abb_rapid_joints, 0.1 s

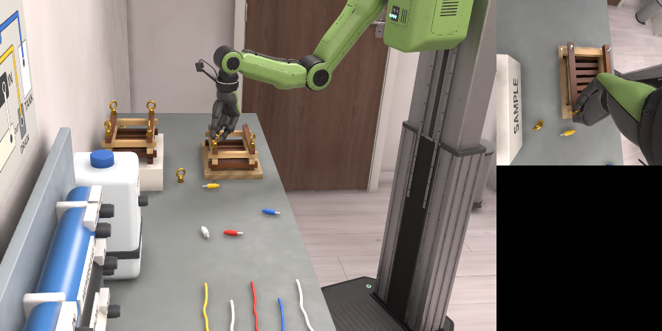R joints 32 1 77 -109 144, 587 -175 123, 49 33 -81, -66 -47 -59, 8, tips 12 33 125, 21 52 125, 3 60 127, -10 40 66. Torso joints 871. Base. Camera 1179 1281 784, -39 -81 -43, -91 42 5
MoveAbsJ [31.7,1.1,76.7,-108.7,144.3], vmax, fine, tool0;
g_MoveTo 8.0;
Set_thumb [12.2,33.1,125.4];
Set_index [21.0,52.4,124.6];
Set_middle [2.8,59.8,126.9];
Set_ring [-10.0,40.0,65.8];
Set_torso [870.6];
Set_base [0.0,0.0,0.0];

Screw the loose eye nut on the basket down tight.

MoveAbsJ [31.3,0.0,77.4,-108.5,156.8], vmax, fine, tool0;
g_MoveTo 0.0;
Set_thumb [16.8,57.5,117.4];
Set_index [19.5,56.9,126.0];
Set_middle [4.1,48.6,122.5];
Set_ring [-10.0,40.1,65.6];
